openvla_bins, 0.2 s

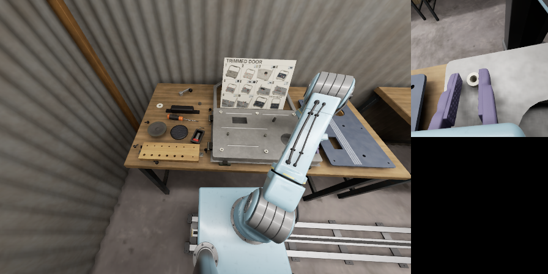R 513 68 670, -3 98 -18, -100 -3 2, 24. Base. Head 0 55. Camera 664, 0 -57 -82

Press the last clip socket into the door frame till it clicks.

127 127 124 135 128 128 108 128 128 128 128 128
